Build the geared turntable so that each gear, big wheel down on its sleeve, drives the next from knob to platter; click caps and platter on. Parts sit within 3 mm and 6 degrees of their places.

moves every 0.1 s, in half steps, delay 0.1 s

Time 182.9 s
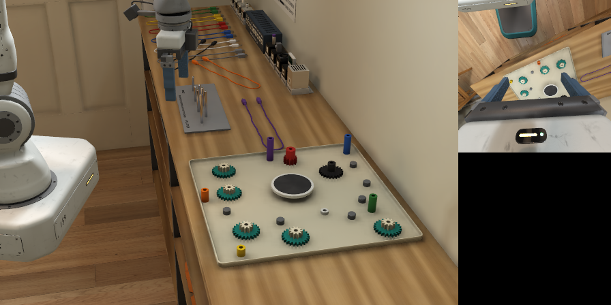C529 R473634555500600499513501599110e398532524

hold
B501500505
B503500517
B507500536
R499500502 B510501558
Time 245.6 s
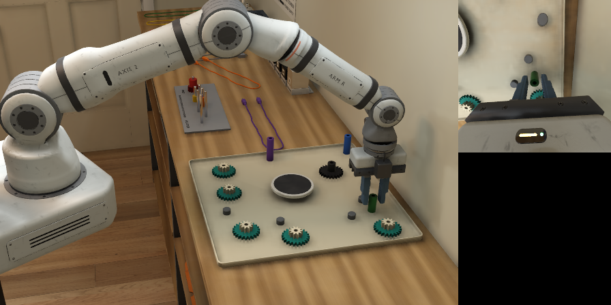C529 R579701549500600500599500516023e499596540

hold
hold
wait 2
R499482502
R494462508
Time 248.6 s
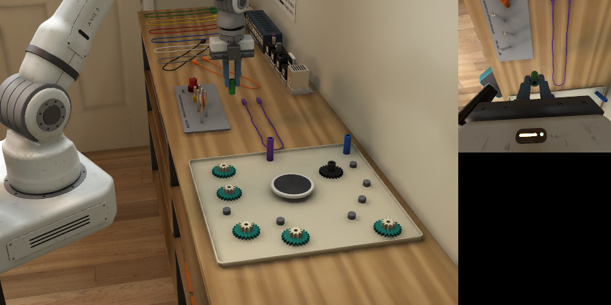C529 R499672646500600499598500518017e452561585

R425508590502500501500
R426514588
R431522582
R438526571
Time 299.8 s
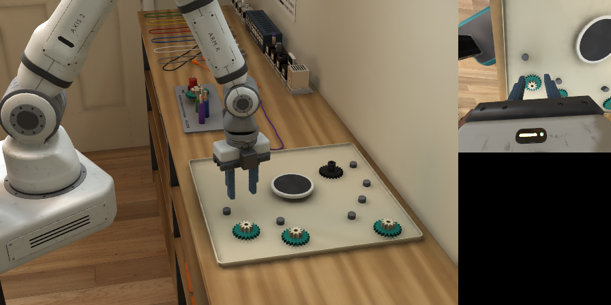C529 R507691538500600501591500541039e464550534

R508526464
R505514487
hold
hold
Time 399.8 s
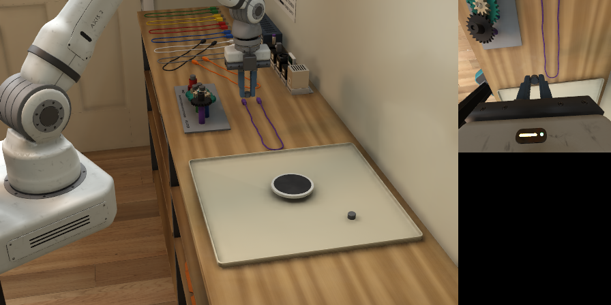C529 R509674636500600500598500518017e456562582

R419500590
R419504590
R422512589
R424520588
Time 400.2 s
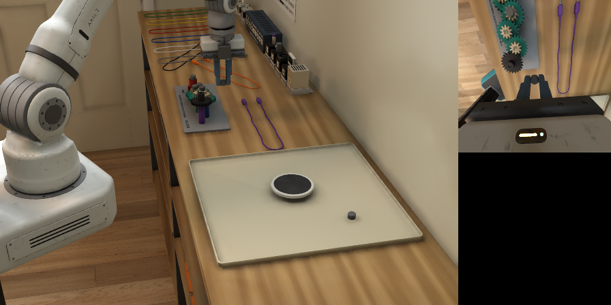C529 R494674652500600500598500519017e448564591

R430534579
R439544568
R463544543
R483534521
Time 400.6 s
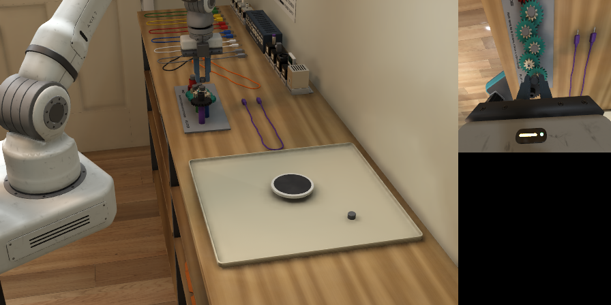C529 R478681671500600500598500519017e443571602

R496518505
hold
R500502500
hold
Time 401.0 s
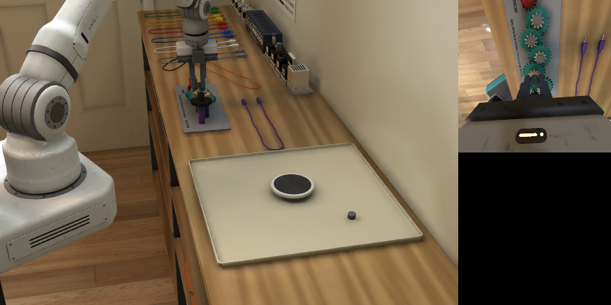C529 R476685673500600500598500519017e442574604

hold
R498500499
R498502499
R498506499
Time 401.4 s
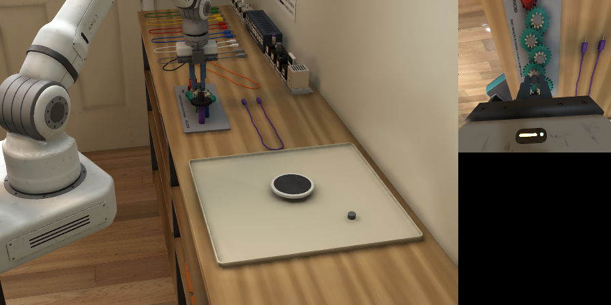C529 R476686673500600500598500519017e442575604

R501510498
R501510498
R500510500
R500510500
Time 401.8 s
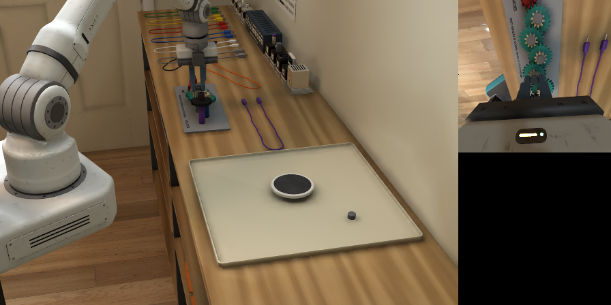C529 R476687673500600500598500519017e443575605

R500512500
R500510500
R500510500
R500514500
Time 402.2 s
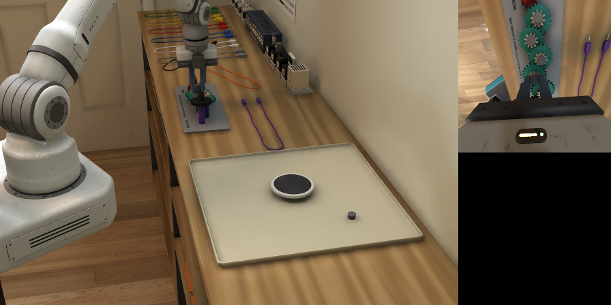C529 R476689673500600501598500519017e443576605

R500516500
R502516501
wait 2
R502506501
R500498500
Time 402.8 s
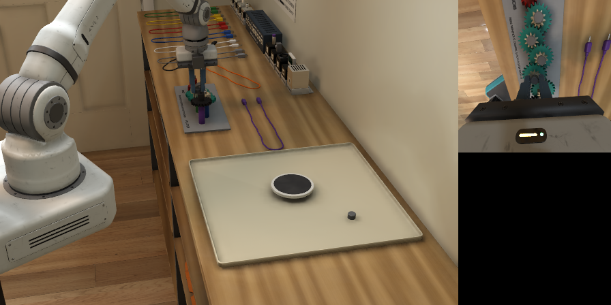C529 R476689673500600501598500519017e443577606

R500496500
hold
hold
R502496501500500500514
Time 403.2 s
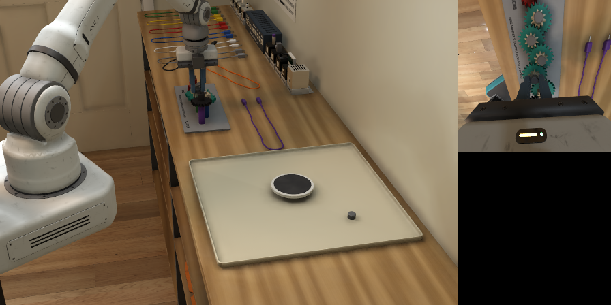C529 R476689673500600500598500519017e443576605

R502496501500500500511
hold
hold
hold
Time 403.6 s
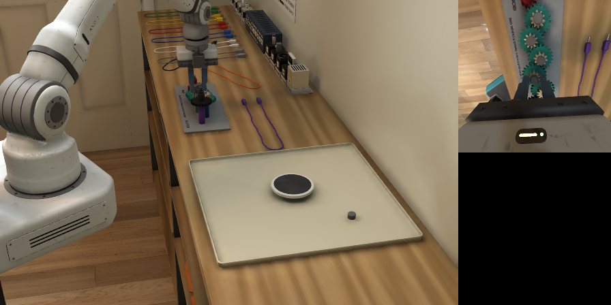C529 R476689673500600500598500519028e443576605

hold
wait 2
R502482496
R506464492
R523448466
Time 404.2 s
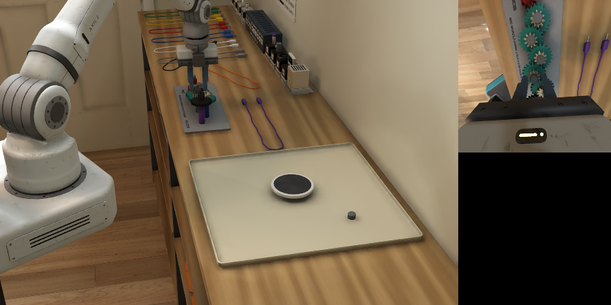C529 R476687673500600500598500519028e443576605

R541446439
R556454417
R563468411
R565482408
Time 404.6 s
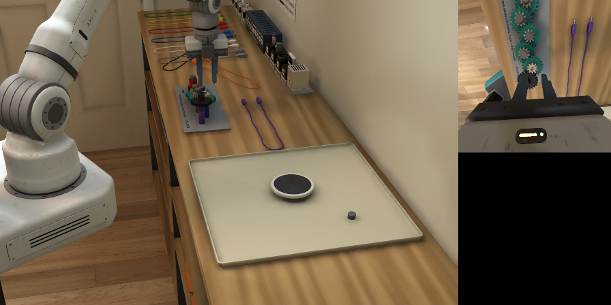C529 R485677660500600501598500519028e445567596

R567488407
R566494404498500499500
R566496404
R568500405
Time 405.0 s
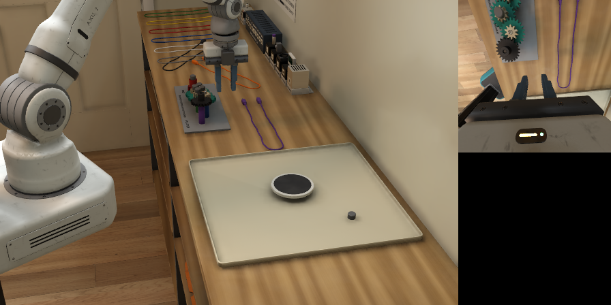C529 R498675641500600500598500519028e450561586

R568502405
R566504404
R566506404
R566508404
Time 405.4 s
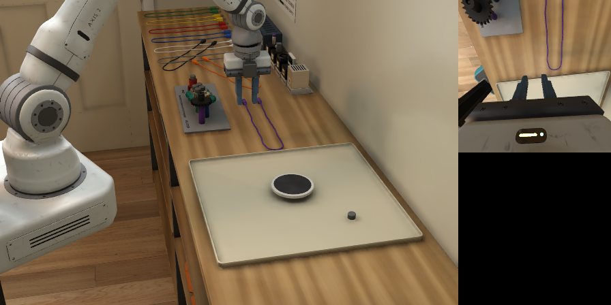C529 R512676622500600500598500519028e457558576

R566510404498502499500
R565512406
R565512406
R567514407
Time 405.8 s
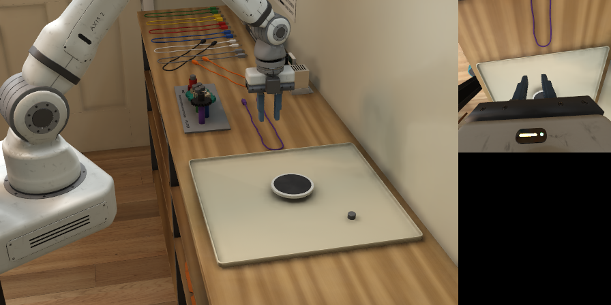C529 R525678603500600500598500518028e464559567

R568514405
R565518406
R564518405
R564520405501502498500
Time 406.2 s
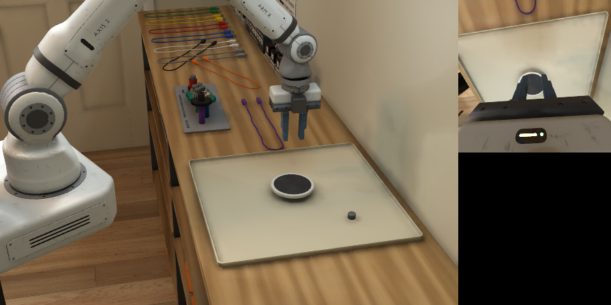C529 R537681586499600500598501518028e472562558

R565522406
R565524408
R565528408498500499500
R563530407
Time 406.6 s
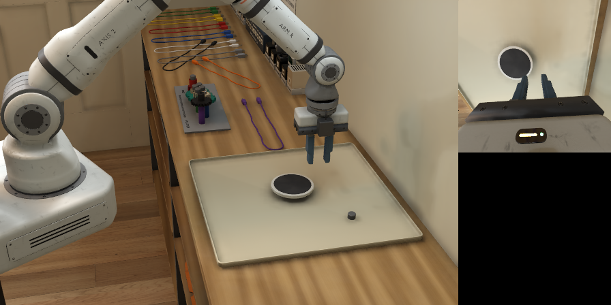C529 R552686565500600501599500517028e481567549

R562534409
R556540417
R549544429
R533538453
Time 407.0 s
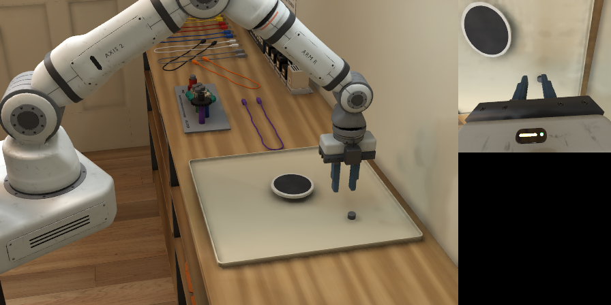C529 R564693547500600500599500517028e490577540

R517530475
R506516492
hold
hold
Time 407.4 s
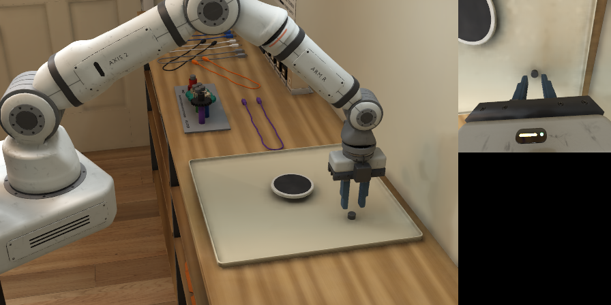C529 R567699542500600500599500517028e494583537

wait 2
R500510500
R500520500
R500530500
R502530501
